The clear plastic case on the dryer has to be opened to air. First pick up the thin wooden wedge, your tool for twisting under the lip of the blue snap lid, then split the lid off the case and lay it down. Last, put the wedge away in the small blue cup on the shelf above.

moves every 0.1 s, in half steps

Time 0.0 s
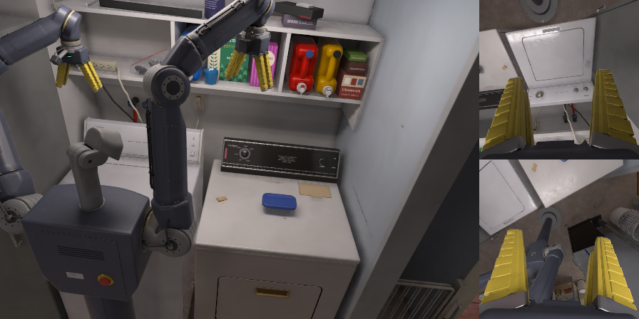C534 R515595496500600500581500441110e460583449 L359629539500600500400500509110e300610490

R500500500500500500460
R502508503501500502460
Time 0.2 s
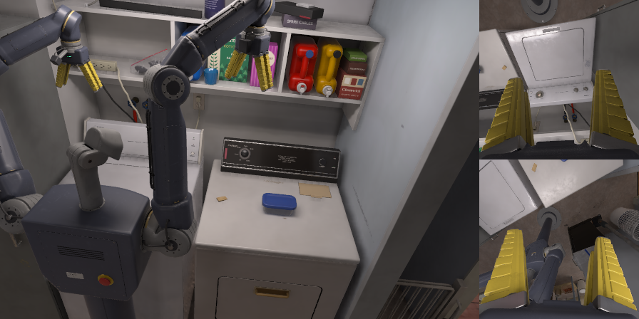C534 R515595496500600500581500441110e460583449 L359629539500600500400500509110e300610490

R506520505502498506460
R514542512502496513500
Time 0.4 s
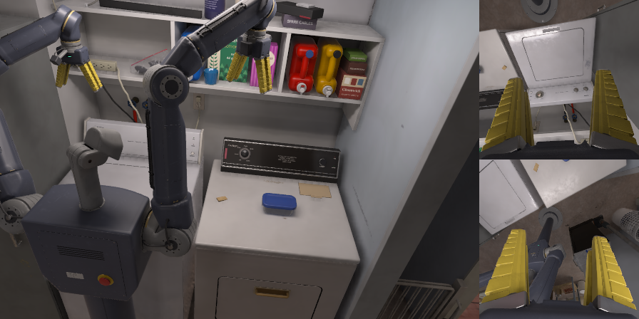C534 R515598497497600501581503442097e459584451 L359629539500600500400500509110e300610490

R523568518504496522460
R529588526504494526461
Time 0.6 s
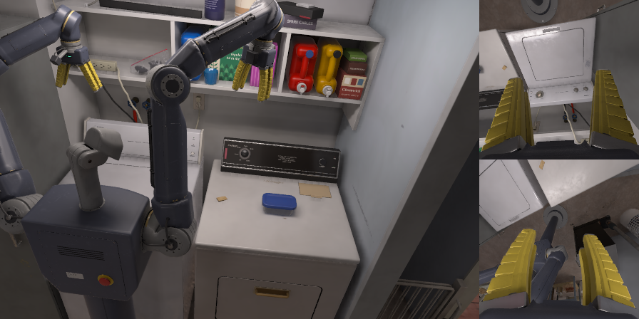C534 R517604498490600502582509443078e460585454 L359629539500600500400500509110e300610490

R528598529506494528500e519514550
R525600531506496525500e522518551
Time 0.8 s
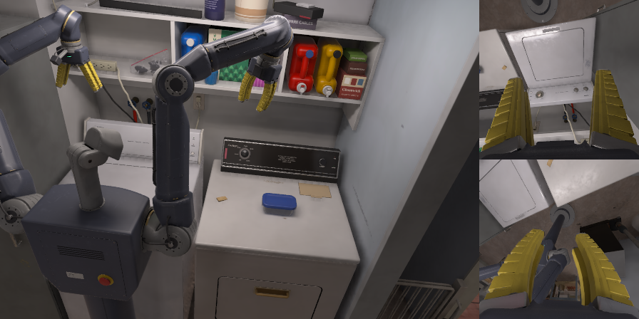C534 R521617502477597504581521446053e462586460 L359629539500600500400500509110e300610490

R522602534505496524500
R517602534502498520500
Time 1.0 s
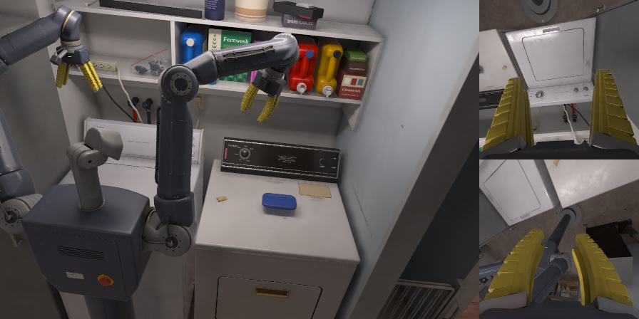C534 R523628506469595505580529447053e464588466 L359629539500600500400500509110e300610490

R514602537501498519500
R510602537502500516500e518534566
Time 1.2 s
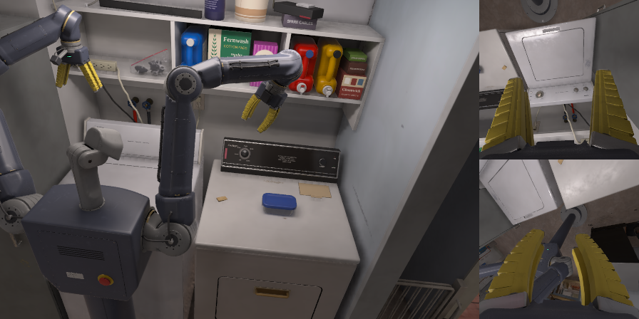C534 R525639510462592505578535448053e466592473 L359629539500600500400500509110e300610490

R507602537501500514500
R504602539500502510500
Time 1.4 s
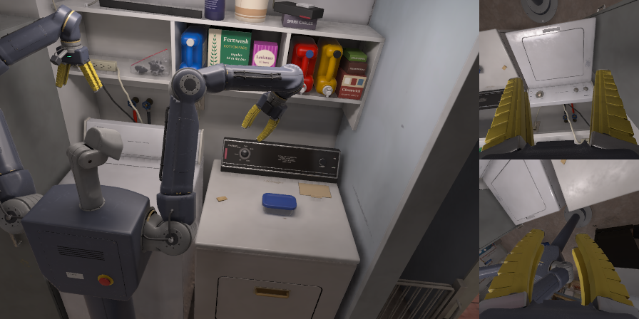C534 R525650514457590506576539448053e469596480 L359629539500600500400500509110e300610490

R501600542499504508500
R498576531e505530541
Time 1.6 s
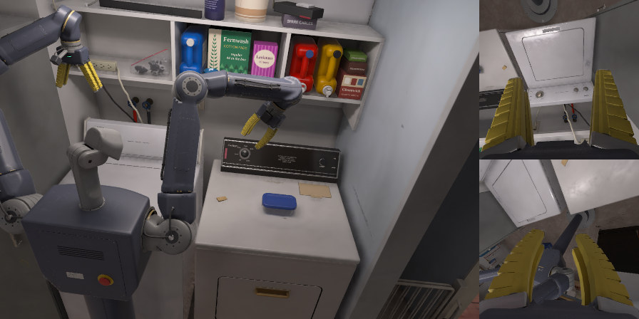C534 R525658517455589506574541447053e469602489 L359629539500600500400500509110e300610490

R499534513e514490485
Re521464448
